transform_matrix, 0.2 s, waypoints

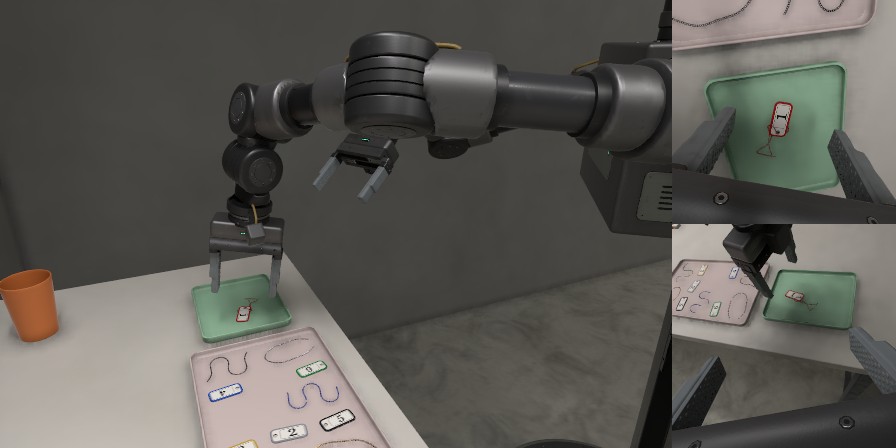R 577 119 188, 35 72 -60, 90 -44 0, 110. L 679 325 71, 14 3 -99, 92 36 15, 83. Camera 302 928 441, 31 -88 -35, -94 -33 -2
right matrix: 0.264 0.900 0.347 0.577 0.544 -0.436 0.717 0.119 0.796 0.000 -0.605 0.188; gripper: 0.110
left matrix: -0.365 0.920 0.144 0.679 0.931 0.365 0.031 0.325 -0.024 0.145 -0.989 0.071; gripper: 0.083

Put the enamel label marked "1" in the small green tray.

right matrix: 0.261 0.898 0.354 0.578 0.538 -0.440 0.719 0.120 0.801 0.002 -0.598 0.188
left matrix: -0.354 0.885 0.303 0.669 0.932 0.361 0.035 0.322 -0.078 0.295 -0.952 0.111; gripper: 0.110
